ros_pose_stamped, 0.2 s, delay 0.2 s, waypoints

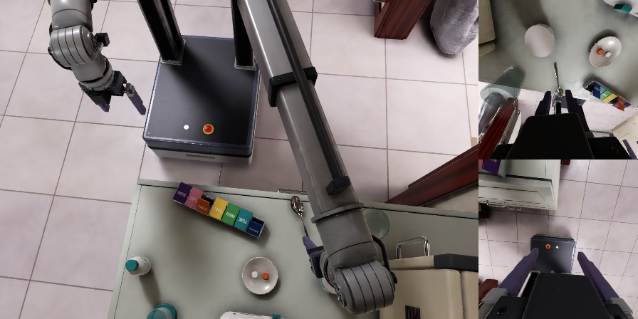R 442 -36 94, 0 0 -100, 0 -100 0, 80. L 702 430 109, -34 -13 -93, 36 -93 0, 28. Camera 783 317 831, -31 -8 -95, -11 99 -5
right_pose: {position: {x: 0.4421, y: -0.0364, z: 0.0940}, orientation: {x: 1.000, y: 0.000, z: 0.000, w: 0.001}}
right_gripper: {position: 0.0800}
left_pose: {position: {x: 0.7017, y: 0.4302, z: 0.1094}, orientation: {x: 0.967, y: 0.178, z: -0.179, w: 0.032}}
left_gripper: {position: 0.0281}

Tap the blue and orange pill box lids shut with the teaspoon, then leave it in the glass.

right_pose: {position: {x: 0.4421, y: -0.0362, z: 0.0440}, orientation: {x: 1.000, y: 0.000, z: 0.000, w: 0.001}}
left_pose: {position: {x: 0.7015, y: 0.4305, z: 0.0594}, orientation: {x: 0.966, y: 0.175, z: -0.187, w: 0.034}}
